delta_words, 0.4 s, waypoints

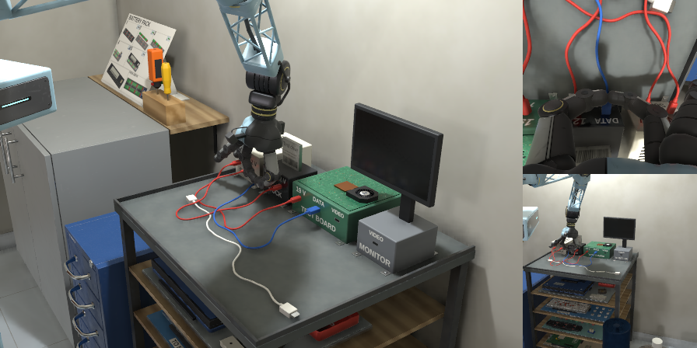R -14 631 1364, -11 99 6, -58 -11 80, 0, tips 0 -15 159, 30 126 155, 0 5 161, -30 127 155. Base. Camera 676, 0 41 91, 100 0 0

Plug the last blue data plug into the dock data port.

R right 14 up 1 away 9 tipaway 0 open 1t500511494i500500501m500483488r500499501 B500500500
